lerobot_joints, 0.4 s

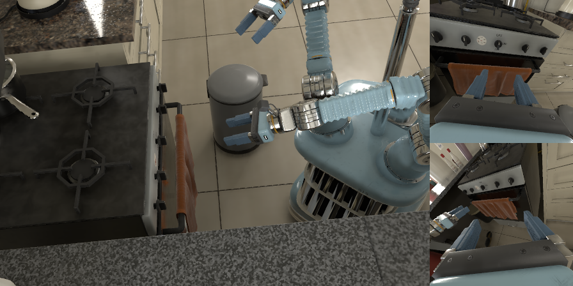R joints -30 -59 2 119 -48 70 -137, 238 -377 884, 88 -16 -44, -31 -90 -30, 94. L joints -44 25 -3 93 36 11 128, 534 -204 809, 54 -77 -35, -82 -58 1, 57. Torso joints 170. Camera 1177 423 1832, -44 -47 -76, -66 74 -8
{"right_j1.pos": -29.6, "right_j2.pos": -58.7, "right_j3.pos": 1.6, "right_j4.pos": 119.0, "right_j5.pos": -48.2, "right_j6.pos": 70.0, "right_j7.pos": -136.6, "right_grip.pos": 100, "left_j1.pos": -44.4, "left_j2.pos": 24.8, "left_j3.pos": -3.3, "left_j4.pos": 93.0, "left_j5.pos": 36.3, "left_j6.pos": 10.8, "left_j7.pos": 127.9, "left_grip.pos": 61, "t1.pos": 170.4}

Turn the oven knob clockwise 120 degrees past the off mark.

{"right_j1.pos": -29.6, "right_j2.pos": -58.6, "right_j3.pos": 1.6, "right_j4.pos": 119.0, "right_j5.pos": -48.2, "right_j6.pos": 70.0, "right_j7.pos": -136.6, "right_grip.pos": 100, "left_j1.pos": -27.8, "left_j2.pos": 45.1, "left_j3.pos": 25.2, "left_j4.pos": 80.2, "left_j5.pos": 31.0, "left_j6.pos": -13.6, "left_j7.pos": 119.4, "left_grip.pos": 53, "t1.pos": 170.4}
